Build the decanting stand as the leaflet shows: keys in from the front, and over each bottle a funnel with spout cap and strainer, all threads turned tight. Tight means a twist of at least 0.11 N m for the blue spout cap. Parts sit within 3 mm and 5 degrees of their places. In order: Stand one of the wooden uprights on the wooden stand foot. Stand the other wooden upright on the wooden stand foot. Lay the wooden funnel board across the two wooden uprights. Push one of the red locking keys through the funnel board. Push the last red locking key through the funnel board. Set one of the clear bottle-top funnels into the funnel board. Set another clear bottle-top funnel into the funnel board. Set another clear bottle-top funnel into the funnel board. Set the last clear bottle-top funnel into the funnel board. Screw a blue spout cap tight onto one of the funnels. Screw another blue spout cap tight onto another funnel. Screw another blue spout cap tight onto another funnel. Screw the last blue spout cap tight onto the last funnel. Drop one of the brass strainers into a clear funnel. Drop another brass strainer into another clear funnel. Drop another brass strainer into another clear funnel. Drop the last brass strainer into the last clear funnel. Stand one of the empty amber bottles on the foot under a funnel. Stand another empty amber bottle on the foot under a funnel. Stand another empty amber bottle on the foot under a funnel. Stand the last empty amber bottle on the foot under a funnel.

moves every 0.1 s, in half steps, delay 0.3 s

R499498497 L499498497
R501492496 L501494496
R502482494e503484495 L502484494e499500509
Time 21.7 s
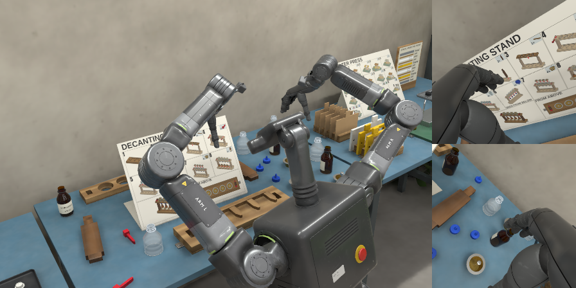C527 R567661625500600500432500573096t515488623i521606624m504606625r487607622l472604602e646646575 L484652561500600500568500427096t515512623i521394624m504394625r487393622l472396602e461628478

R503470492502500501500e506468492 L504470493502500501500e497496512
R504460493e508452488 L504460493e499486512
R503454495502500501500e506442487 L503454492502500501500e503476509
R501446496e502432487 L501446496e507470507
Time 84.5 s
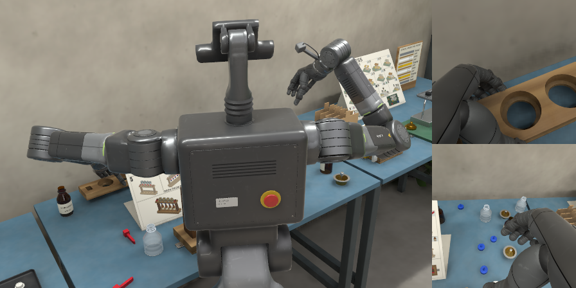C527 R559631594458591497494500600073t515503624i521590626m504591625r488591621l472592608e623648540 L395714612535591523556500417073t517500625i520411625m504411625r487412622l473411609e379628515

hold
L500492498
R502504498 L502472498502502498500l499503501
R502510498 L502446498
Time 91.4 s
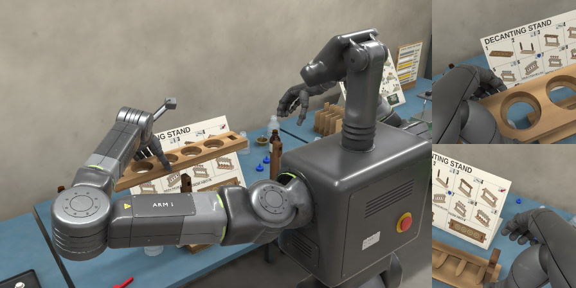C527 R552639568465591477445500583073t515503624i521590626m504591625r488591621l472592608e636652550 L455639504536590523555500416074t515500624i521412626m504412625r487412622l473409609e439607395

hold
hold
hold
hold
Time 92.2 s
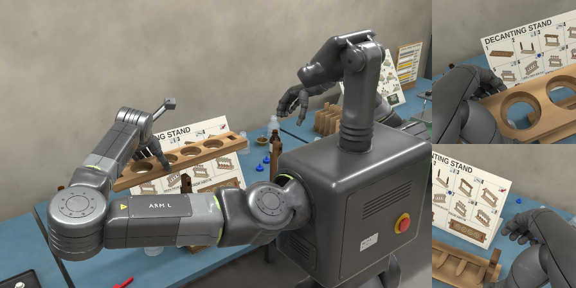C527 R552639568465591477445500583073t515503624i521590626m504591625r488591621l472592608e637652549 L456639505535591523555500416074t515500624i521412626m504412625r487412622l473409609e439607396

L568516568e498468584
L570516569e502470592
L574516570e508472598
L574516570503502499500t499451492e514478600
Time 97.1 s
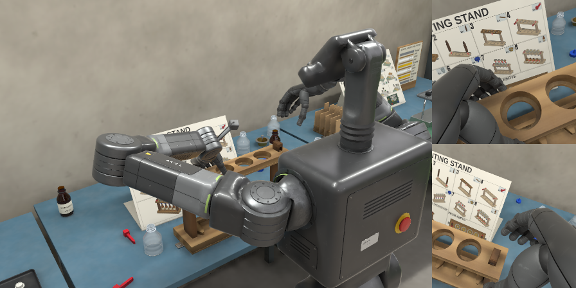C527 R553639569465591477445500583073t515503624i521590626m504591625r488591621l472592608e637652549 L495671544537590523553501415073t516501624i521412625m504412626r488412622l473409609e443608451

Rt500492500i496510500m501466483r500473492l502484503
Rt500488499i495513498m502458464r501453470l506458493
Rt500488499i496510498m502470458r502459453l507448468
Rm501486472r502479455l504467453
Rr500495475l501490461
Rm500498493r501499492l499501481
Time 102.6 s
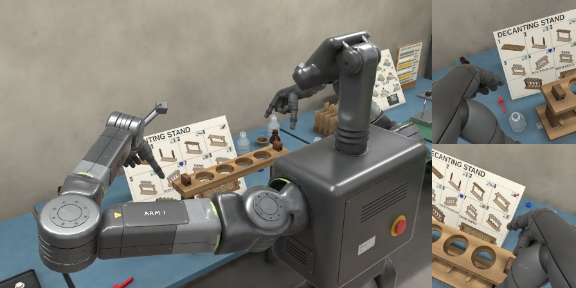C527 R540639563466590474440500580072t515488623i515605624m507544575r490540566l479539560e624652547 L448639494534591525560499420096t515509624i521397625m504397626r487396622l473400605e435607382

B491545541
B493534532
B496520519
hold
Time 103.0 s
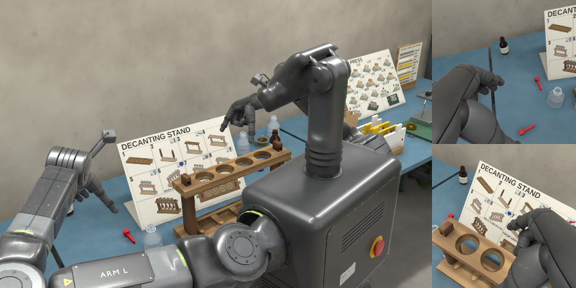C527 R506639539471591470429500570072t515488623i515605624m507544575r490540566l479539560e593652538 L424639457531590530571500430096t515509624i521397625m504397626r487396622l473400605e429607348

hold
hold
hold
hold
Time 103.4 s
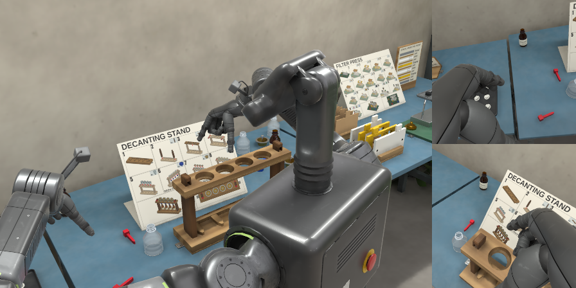C527 R493639527472591469425500566072t515488623i515605624m507544575r490540566l479539560e581652532 L417639441528590532575500434096t515509624i521397625m504397626r487396622l473400605e428606333

hold
hold
L503498500
hold
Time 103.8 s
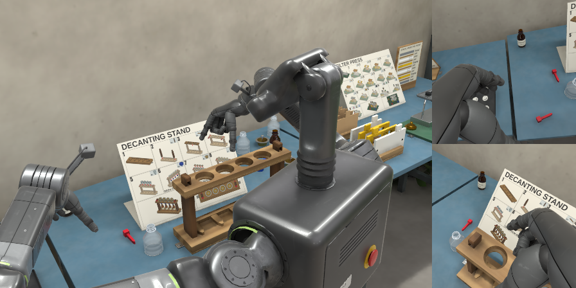C527 R494639530472591468425500566072t515488623i515605624m507544575r490540566l479539560e581652533 L418639444528591532575500434096t515509624i521397625m504397626r487396622l473400605e429607333

hold
hold
hold
R480498483503500497500t500511502i500495502
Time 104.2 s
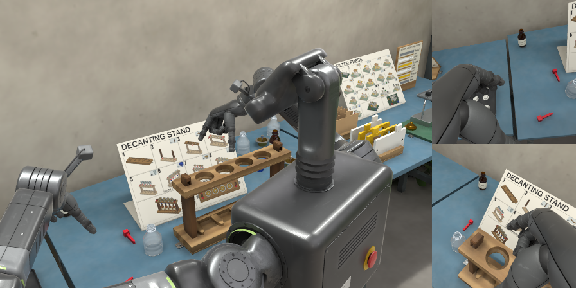C527 R494639529472591468425500566072t515488623i515605624m507544575r490540566l479539560e580652532 L418639443528590532575500434096t515509624i521397625m504397626r487396622l473400605e429607333

R457498466506500495500t500517502i500489502
R433498450509498492500t500516501i500489501
R420496440509498492500t500512500i500488500e409474506
R413496433512498492500t500511500i500490500e405462505
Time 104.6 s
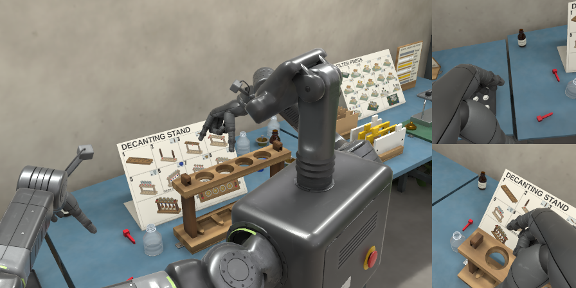C527 R493639528473591469425500566069t515490623i515604624m507544575r490540566l479539560e579652533 L418639443528591532575500434096t515509624i521397625m504397626r487396622l473400605e429607333

R412498431513498491500t500514500i500489500e404452500
R412504431513498491500t500514500i500489500e405456493
R413512433512500492500i500489500e402466480
R419532436509500492500t500501500i500490500e410488471
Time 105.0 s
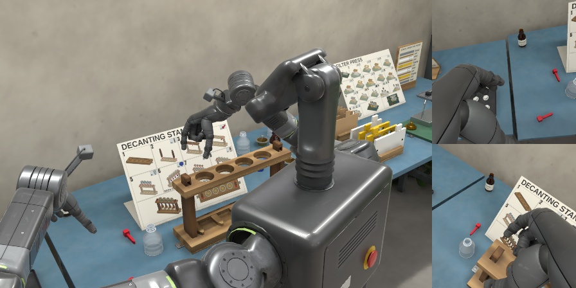C527 R477639517478594475424500565042t515509624i515588626m507544575r490540566l479539560e561647534 L418639443528591532575500434096t515509624i521397625m504397626r487396622l473400605e429606333

R425550441509498492500t500501500i500495500
R438568451509498495500t500501499i500496499m500500499
R446582457509500495500t501513497i501487497m500500497r500500498l500500498
R451590461507500496500t500502500i500497500m499500500r500501500l500500499
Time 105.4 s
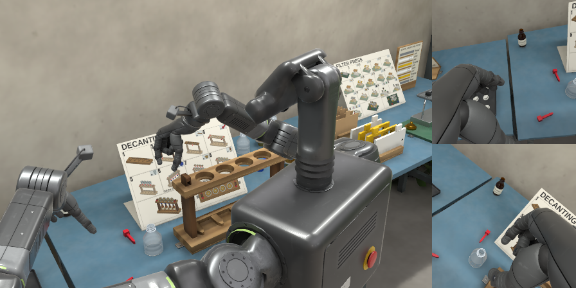C527 R459642503486597483424500565023t515521625i515575626m507544575r490540566l479539560e541640530 L418639443528591532575500434096t515509624i521397625m504397626r487396622l473400605e429607333

R453590462506500495500t501509498i501490498m500500499r500500498l500501498
R454590463506498495500t499494501i499506501m500500501r500500501l500500501
R454590463507498496500m500500501l500500501
R454590463507500496500e468528459
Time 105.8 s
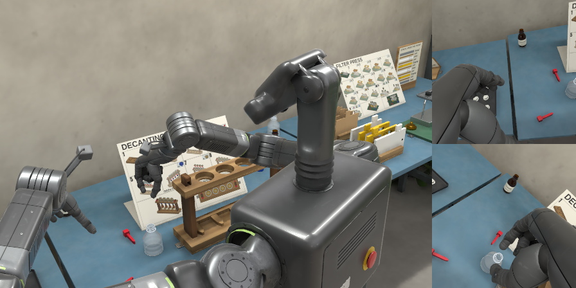C527 R447659494490599489423500564011t516528623i516565624m506544573r490540565l479539559e530646523 L418639443528590532575500434096t515509624i521397625m504397626r487396622l473400605e429607333

R453592462507500496500e464526454
R454590463507500496500e464524451
R454592461506500495500
R455584465504500496500
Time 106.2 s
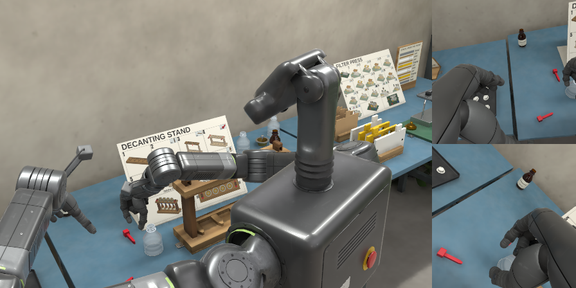C527 R436678486495600493423500563019t515523624i515570625m506543574r490540566l478539560e523652515 L418639443528591532575500434096t515509624i521397625m504397626r487396622l473400605e429606333

R459578467506498497500e465510448
R469560474504498499500e468492464
R478542482504500499500e473484476
R489522491e484490485
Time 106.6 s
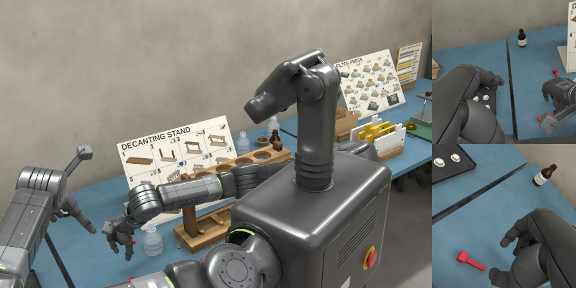C527 R426697478499600497422501563020t515522624i515571625m506543574r490540566l478539560e516657503 L418639443528590532575500434096t515509624i521397625m504397626r487396622l473400605e429606333

Re492494494
hold
R504498502
hold
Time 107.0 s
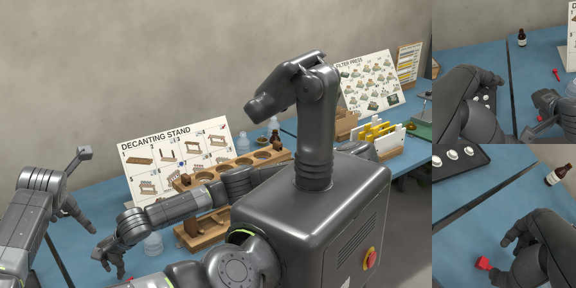C527 R421707474500600501422500563020t515522624i515571625m506543574r490540566l478539560e510656498 L418639443528590532575500434096t515509624i521397625m504397626r487396622l473400605e429606333

hold
R503516500e499498499
R503536500499500501500e499498499
R503548500e500506494
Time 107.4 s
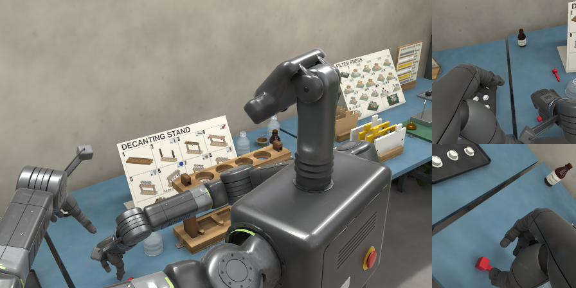C527 R421707474500600501422500563020t515522624i515571625m506543574r490540566l478539560e510655498 L418639443528590532575500434096t515509624i521397625m504397626r487396622l473400605e429606333

R503548500
R503542500
R503532500
R503518500
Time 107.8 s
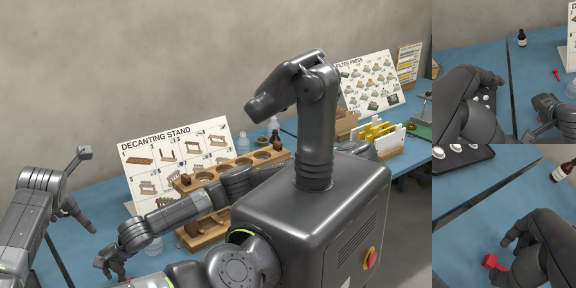C527 R421715474500600500422500563020t515522624i515571625m506543574r490540566l478539560e510656498 L418639443528590532575500434096t515509624i521397625m504397626r487396622l473400605e429606333

hold
hold
hold
hold
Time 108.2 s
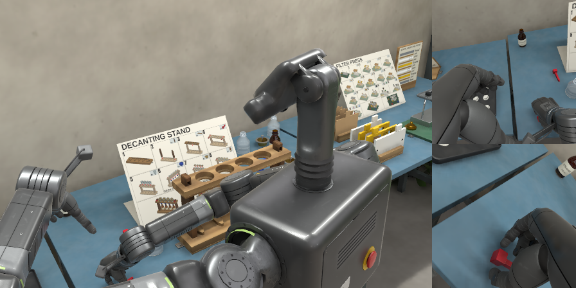C527 R421721474500600500422500563020t515522624i515571625m506543574r490540566l478539560e511659495 L418639443528590532575500434096t515509624i521397625m504397626r487396622l473400605e429606333

hold
R503496500
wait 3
Rt500505500i500496500
hold
hold
Rt500504500i500496500
Ri500496500
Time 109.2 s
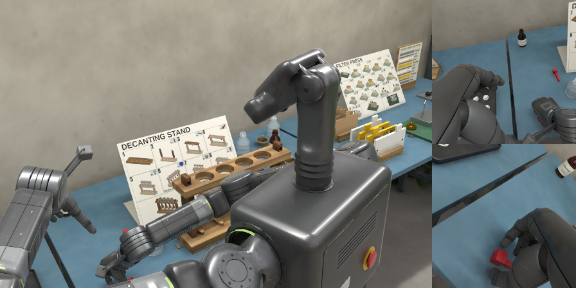C527 R421721474500600500422500563019t515523624i515570625m506543574r490540566l478539560e511659495 L418639443528590532575500434096t515509624i521397625m504397626r487396622l473400605e429606333

Rt500503500i500496500
Rt500503500i500496500
Rt500503500i500496500
Rt500503500i500496500
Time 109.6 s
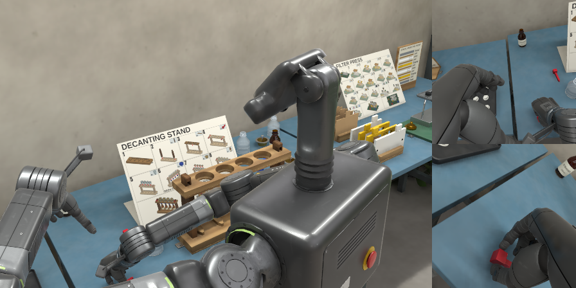C527 R421721474500600500422500563011t515529624i515565625m506543574r490540566l478539560e511659495 L418639443528590532575500434096t515509624i521397625m504397626r487396622l473400605e429606333

Rt500499500i500499500
Rt501506498i501494498m500500499r500500499l500500499
Rt501512497i502488496m500500497r500500497l501500497
Rt501515495i502486495
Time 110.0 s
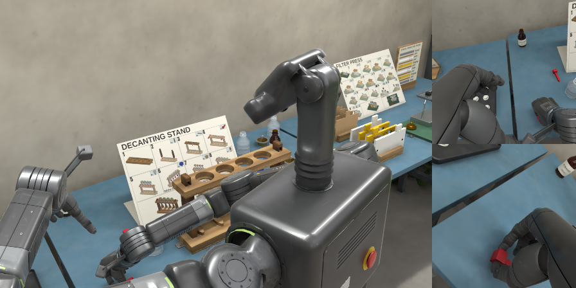C527 R421721474500600500422500563007t515531624i515562626m506543574r490540566l478539560e511659495 L418639443528590532575500434096t515509624i521397625m504397626r487396622l473400605e429606333

Rm500500497r500500497l501501497
R503484500t501515495i502486495m500500497r500500497l501501497
R504460502t502514496m500500497
R511436506500494500500m500500497r500500497l500500498
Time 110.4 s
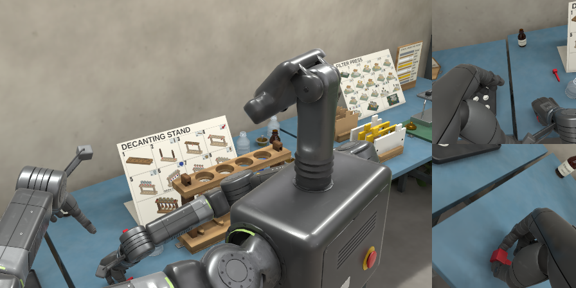C527 R421721474500600500422500563005t515532624i516560625m506544572r490540563l479539557e511659495 L418639443528590532575500434096t515509624i521397625m504397626r487396622l473400605e429606333

R528422513499484499500m500500497l500500498e517464552
R541412522500476500500m500500497r500501497l500500498e532458571
R552410528500472500500e541456576
R558408529500468500500m500500497r500501498l500501498
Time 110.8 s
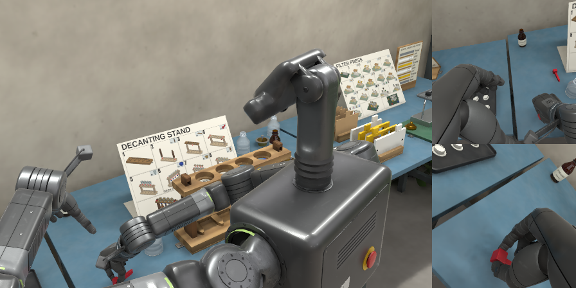C527 R423713475500600500420500560005t515532624i516560625m506544568r490540560l479540554e511657498 L418639443528590532575500434096t515509624i521397625m504397626r487396622l473400605e429606333

R559408530499466499500
R558410529499466499500
R558408529499466499500m500501498r499501499l500501499
R559410530500466500500e558446553
